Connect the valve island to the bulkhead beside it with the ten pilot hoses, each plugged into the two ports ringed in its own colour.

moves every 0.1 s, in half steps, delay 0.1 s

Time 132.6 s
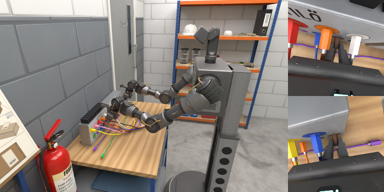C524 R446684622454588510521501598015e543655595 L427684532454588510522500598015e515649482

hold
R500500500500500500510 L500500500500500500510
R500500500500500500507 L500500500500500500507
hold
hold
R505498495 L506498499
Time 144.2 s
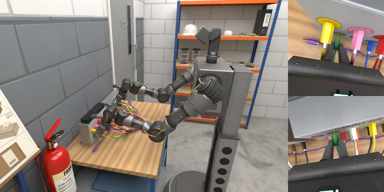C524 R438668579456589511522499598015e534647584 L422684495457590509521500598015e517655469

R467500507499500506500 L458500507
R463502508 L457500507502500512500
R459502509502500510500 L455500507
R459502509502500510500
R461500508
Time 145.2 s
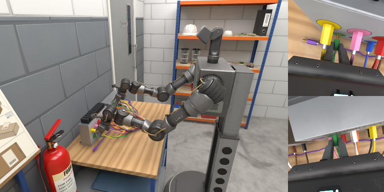C524 R437668579456589510522499598015e532645583 L421683495457590509521500598015e515654470

hold
R471500506 L471504506
R484500503 L484504501
R494500501 L502504498
R502500500 L518504496
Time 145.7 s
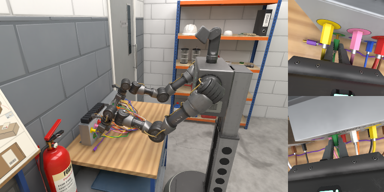C524 R437668580455589510522500598015e533646584 L421683495455589510522500598015e517656469

R504500499 L531504493
L537502492500500502500
R502500498 L527498492
hold
R504498499 L502498500
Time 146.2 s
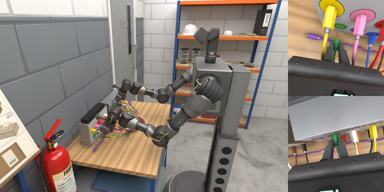C524 R437668580452587511522500598015e535648584 L427684494452587511522500598015e523661467

L500500500
hold
hold
R502498500
hold
hold
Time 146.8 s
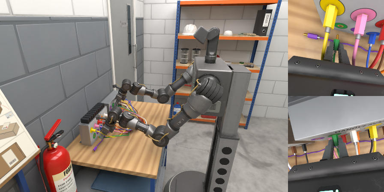C524 R437668580452587511522500598015e535648585 L427684493453587510522500598015e524661467

hold
R502498500500500500510
R502498500500500500507
hold
hold
hold
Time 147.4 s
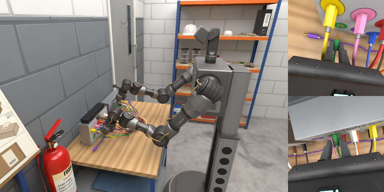C524 R437668579452587511522500598022e535648585 L427684493453587511522500598015e524661467

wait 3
L498498500
L489496504
L477494507
L471494508
L471496508500500502500
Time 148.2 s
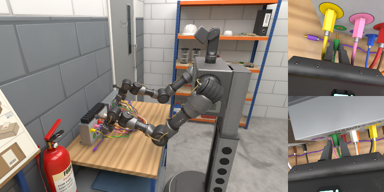C524 R437668579452587511522500598022e535648585 L425683494452587511522500598015e522660467

L473496508
L477500505
L477498505
L475500505
L473500506503498504500
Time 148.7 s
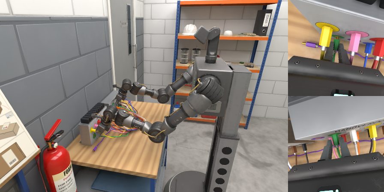C524 R437668579452587511522500598022e535648585 L420683495453587511522500598015e517656469

L470498504
L466498505502500508500
L463498508
hold
R495506503 L469498507502500510500
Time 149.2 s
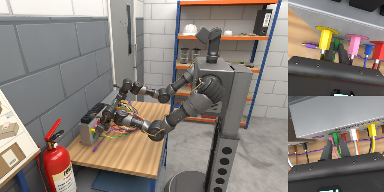C524 R438667579452587511522500598022e535648584 L418683496454588511522500598016e516654470

R496504503 L473496506
L471496506
L469496509
L467496509
R492508500 L467496507
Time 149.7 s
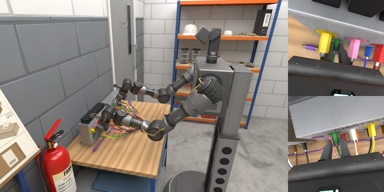C524 R438667579452587511522500598022e535648585 L418683496453588510522500598015e515654470

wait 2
R492506502
L469496507
L477496505
L486496503502500508500
L494496501501500504500
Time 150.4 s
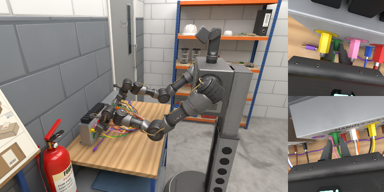C524 R438667579452587511522500598022e535648585 L418683496453588511522500598015e515654470

L502496502
L504496501500500502500
hold
hold
R502498500 L504496499500500500510
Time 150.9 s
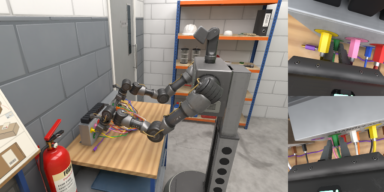C524 R437668580452587511522500598022e535648585 L418683496453587510522500598015e516655469

L504496499500500500507
L504496501
hold
L504496501
R520490496 L520488496
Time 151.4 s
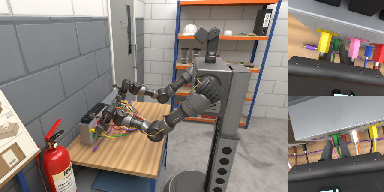C524 R437668579452587511522500598022e535648585 L418683496453588510522500598021e516655469

R539480492 L539476492
R557472490498508502500 L558456486504494501500
R568464492495518503505 L574434480507486503506
R568464494493526506500 L571418477509474506500
R555474499491530506500 L552422477513466503500
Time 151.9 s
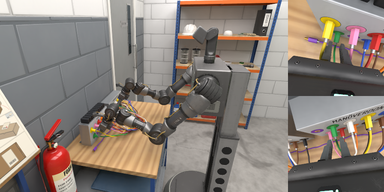C524 R445664578452587512527502596022e539653586 L425678494453588510518498598022e520659467

R534488507489532504500 L528442478514460499500
R522496516488530502500 L512460477515460495500
R518496529488528502500 L504474479513462493500
R519496541488530502500 L500482482513466493500
R514500558484534501500 L495488485511468494500
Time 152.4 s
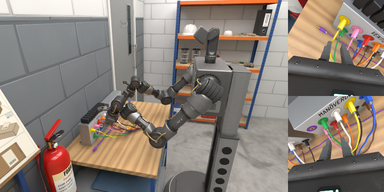C524 R454660580452586516549511586027e542655593 L433664489451587505488487598027e519659460

R509506572482536500500 L491494486511470494500
R505510581482538500500 L487498486511470492500
R503508583482538500500 L487500484512468491500
R503506583482538500500 L485498485512466491500
R504506585482538500500 L484500483514464491500
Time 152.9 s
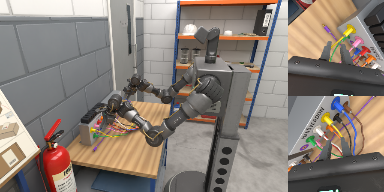C524 R457661597457588517572523565027e544655599 L430663485456590501462480590027e514655458

R504508585482536502500 L482504483514464491500
R504508585482536502500 L480506484514466491500
R505508583482538502500 L483508485512468489500
R503508583482538500500 L483508485510468490500
R503510583483538497500 L485510487510470490500
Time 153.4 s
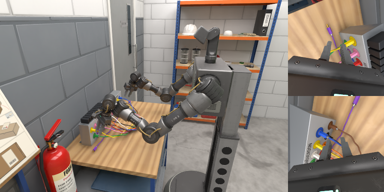C524 R458663618461591515588531536027e544654603 L426664481463593500436474572027e509650459

R503514581483536495500 L485510487510470490500
R505520573484532493500 L485516487510470490500
R507526562486528491500 L485520487510470488500
R507532554486526484500 L485530487509468484500
R506538550486524481500 L485536485508466480500
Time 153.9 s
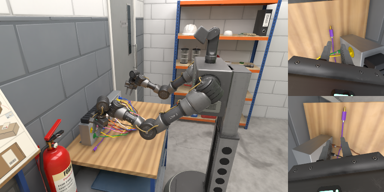C524 R459668636469594512595530505027e541649608 L422667478472596500417476551027e505645461

R506546550485524477500 L486546484508470478500
R508554547484524475500 L489552488506474478500
R507548543487522476500 L492550491504478481500
R507540533490516480500 L497540495503482483500
R504524520494510489500 L499530494499490488500
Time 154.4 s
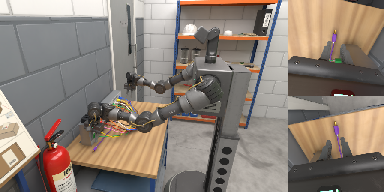C524 R460679648490599504598511482027e533638612 L419678475489599501405489529027e499636466

R497514507497504495500
hold
hold
hold
hold
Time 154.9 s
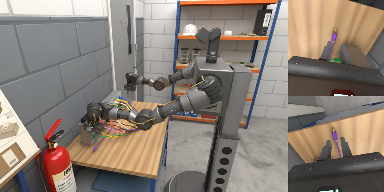C524 R462682651495600501597505478027e531633614 L419678476489599502404488526027e498634467

hold
R491504496
R487506497
R485506497
hold
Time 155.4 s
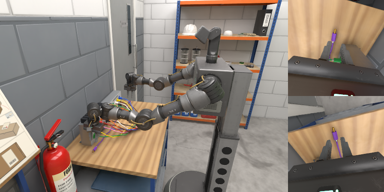C524 R461682650495600501597505478027e530633613 L419678476489599502404488526027e498634467

hold
R493504497
hold
R493506497 L500532490497496486500
R491514498 L500546490497494484500
R491526498 L499564488496494482500
R487538499 L499588486494492479500
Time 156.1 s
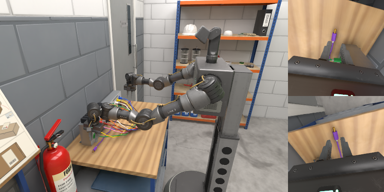C524 R461683650494600501597506478027e530632613 L419678476489599503404488526027e498634467

R484546499502502498500 L501610484493490475500
R478548501 L503626483492490471500
R480502494499498496500 L477522497499500496500
R486480493500498498500
L481518490490498490500
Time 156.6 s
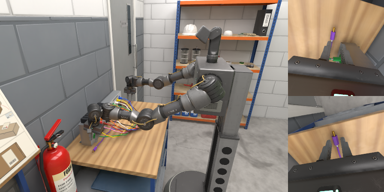C524 R461687651495600500597505478027e529631613 L418679477484598508405482525027e500637468

hold
hold
R496508503500500500482 L502514498501498487482
R505508503500500500494 L514522497510498488494
R504514501 L515538493516498487500
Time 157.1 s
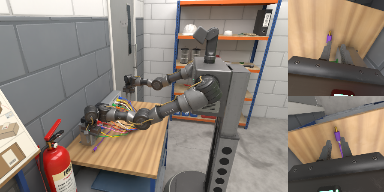C524 R459687650496600501597505478027e529631613 L415682475488599505404488525027e497632468

R496522499502502500512 L509552492519500486513
R494528499 L505552493518500486500
R494526501 L504542497514500491500
R500524502 L504532499
R502524502 L504528499
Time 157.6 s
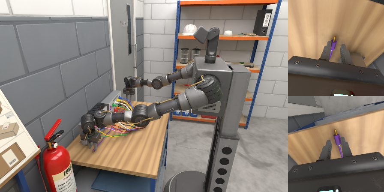C524 R459692650496600502597504477027e528629613 L417692474499598519403494523027e494626466

R502518500 L502518500500500500500
hold
hold
R498502498
R498502498500500500473 L500510500500500500473
